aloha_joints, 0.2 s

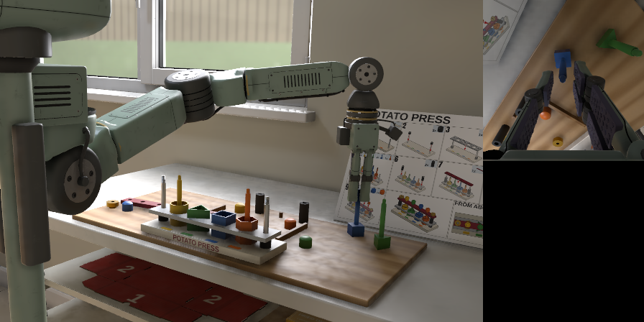R joints -14 108 89 70 74 97 -11, 789 -233 911, 0 0 -100, -73 -69 0, 26. Torso joints 571. Base. Camera -202 -748 1184, 75 63 -19, 65 -76 3
[-0.242, 1.883, 1.547, 1.217, 1.285, 1.697, -0.186, 0.22, 0.571, 0.000, 0.000, 0.000]

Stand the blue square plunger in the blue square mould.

[-0.251, 1.864, 1.557, 1.240, 1.297, 1.674, -0.196, 0.22, 0.571, 0.000, 0.000, 0.000]
